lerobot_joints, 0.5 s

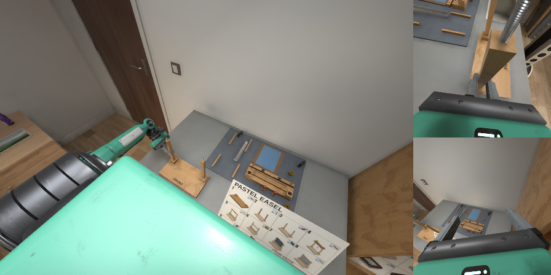R joints 4 49 38 144 -102 84 9, 439 -358 608, 82 38 -43, 43 -90 2, 110. L joints 0 49 -4 70 -85 88 -110, 435 494 115, 0 -71 -70, -100 0 0, 18. Torso joints 838. Base. Head 32 50. Camera 119 42 864, 54 34 -77, 53 -85 0
{"right_j1.pos": 4.3, "right_j2.pos": 49.4, "right_j3.pos": 38.2, "right_j4.pos": 143.9, "right_j5.pos": -102.1, "right_j6.pos": 83.5, "right_j7.pos": 8.7, "right_grip.pos": 100, "left_j1.pos": 0.3, "left_j2.pos": 48.6, "left_j3.pos": -3.7, "left_j4.pos": 70.4, "left_j5.pos": -85.0, "left_j6.pos": 88.0, "left_j7.pos": -109.9, "left_grip.pos": 16, "t1.pos": 837.6, "forward.pos": 0.0, "left.pos": 0.0, "turn_left.pos": 0.0, "pan.pos": 32.2, "tilt.pos": 50.0}

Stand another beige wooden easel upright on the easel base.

{"right_j1.pos": 4.3, "right_j2.pos": 49.4, "right_j3.pos": 38.1, "right_j4.pos": 143.9, "right_j5.pos": -102.1, "right_j6.pos": 83.5, "right_j7.pos": 8.7, "right_grip.pos": 100, "left_j1.pos": 0.6, "left_j2.pos": 48.5, "left_j3.pos": -4.3, "left_j4.pos": 69.8, "left_j5.pos": -85.6, "left_j6.pos": 87.8, "left_j7.pos": -110.0, "left_grip.pos": 34, "t1.pos": 837.6, "forward.pos": 0.0, "left.pos": -0.1, "turn_left.pos": 0.0, "pan.pos": 32.1, "tilt.pos": 50.0}
